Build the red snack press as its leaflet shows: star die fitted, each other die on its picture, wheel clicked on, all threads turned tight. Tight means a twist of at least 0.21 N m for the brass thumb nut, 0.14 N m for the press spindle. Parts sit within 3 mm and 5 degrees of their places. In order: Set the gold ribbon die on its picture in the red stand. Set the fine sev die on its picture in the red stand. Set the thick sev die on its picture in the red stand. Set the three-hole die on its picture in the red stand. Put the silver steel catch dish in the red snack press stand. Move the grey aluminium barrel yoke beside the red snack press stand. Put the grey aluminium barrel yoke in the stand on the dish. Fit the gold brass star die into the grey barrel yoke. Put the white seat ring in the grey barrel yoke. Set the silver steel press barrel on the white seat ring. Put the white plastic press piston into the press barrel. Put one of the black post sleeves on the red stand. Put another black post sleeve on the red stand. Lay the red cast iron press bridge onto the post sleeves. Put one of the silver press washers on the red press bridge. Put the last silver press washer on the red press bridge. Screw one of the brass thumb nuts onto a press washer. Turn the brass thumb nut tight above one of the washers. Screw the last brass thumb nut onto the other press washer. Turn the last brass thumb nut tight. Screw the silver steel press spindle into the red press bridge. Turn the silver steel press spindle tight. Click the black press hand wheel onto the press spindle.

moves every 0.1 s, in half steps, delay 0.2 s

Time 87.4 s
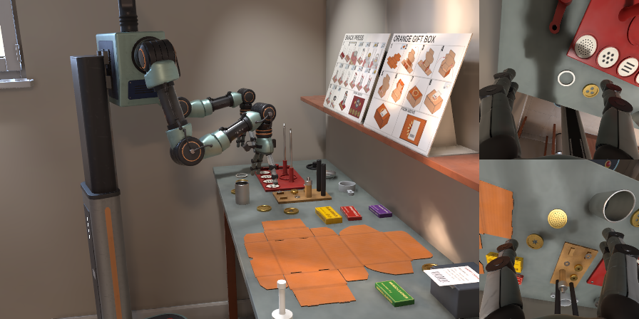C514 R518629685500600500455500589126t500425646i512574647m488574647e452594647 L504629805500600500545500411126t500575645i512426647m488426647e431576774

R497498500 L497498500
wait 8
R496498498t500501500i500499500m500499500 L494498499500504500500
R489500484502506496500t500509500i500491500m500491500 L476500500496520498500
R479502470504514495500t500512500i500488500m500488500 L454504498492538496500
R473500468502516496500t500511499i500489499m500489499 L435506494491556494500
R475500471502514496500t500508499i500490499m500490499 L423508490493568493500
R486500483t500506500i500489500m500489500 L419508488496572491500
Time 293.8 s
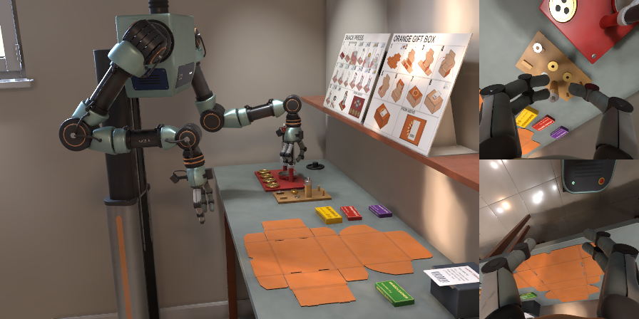C514 R468629595514599498513500599074t500454645i512545647m488545647e381567601 L549633719501600499566500575025t500522630i512479631m488480630e470582729

L498580448503482500500
L500564461503488500500
L501544477500494500500
L500526490
L500512497499498498500
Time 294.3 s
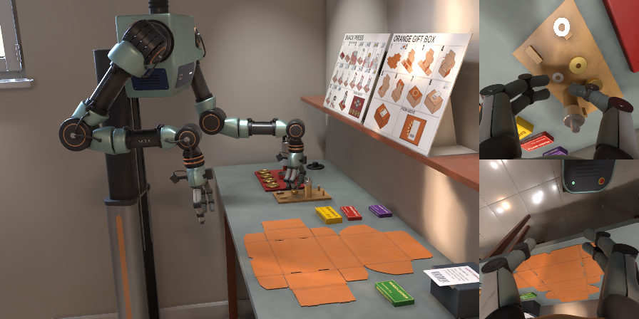C514 R468630595514599498513500599074t500454645i512545647m488545647e381567601 L549651707500600500555500583025t500522630i512479631m488480630e471582718

hold
L498498501500500500500
hold
hold
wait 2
L497498502
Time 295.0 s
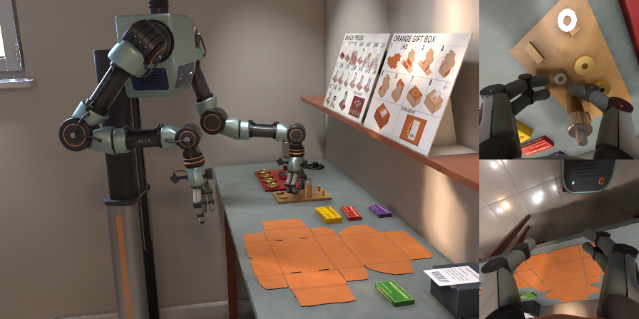C514 R468630595514599498513500599074t500454645i512545647m488545647e381567601 L550654706500600500554500584025t500522630i512479631m488480630e472582717

L498498504
hold
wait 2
L498520501
L500540500t500495500i500504500m500504500
L500528500t500494500i500505500m500505500
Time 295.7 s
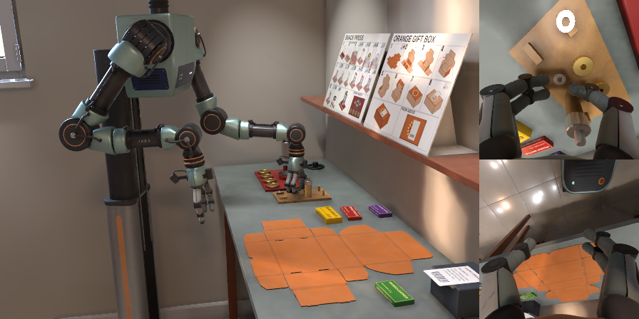C514 R468629595514599498513500599074t500454645i512545647m488545647e381567601 L550654707500600500554500584025t500522630i512479631m488480630e473581717

Li500505500m500505500
Lt500497500i500505500m500505500
Lt500498500i500505500m500505500
Lt500498500i500505500m500505500
L498500501t500502500i500501500m500501500
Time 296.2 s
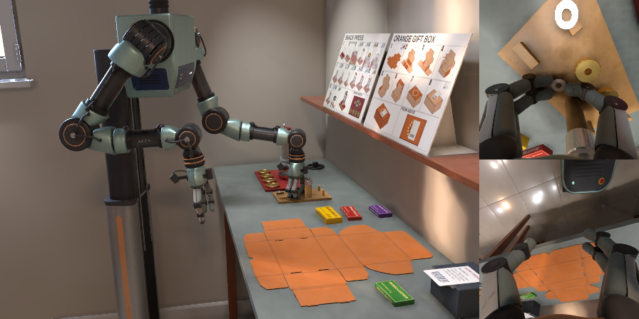C514 R468629595514599498513500599074t500454645i512545647m488545647e381567601 L550659707500600500554500584013t500516630i512485631m488486630e474581717

Lt500499499i500501499m500501499
Lt500498497i500502498m500502498
Lt500497498m500501499
Li500503499m500503499
Lt500496499
hold
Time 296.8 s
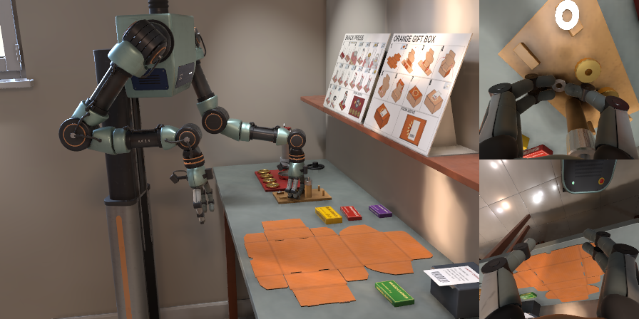C514 R468630595514599498513500599074t500454645i512545647m488545647e381567601 L550659707500600500554500584012t500516629i512487630m488487630e474581717

L498500501
hold
hold
L498496501
L498490501
L498484501
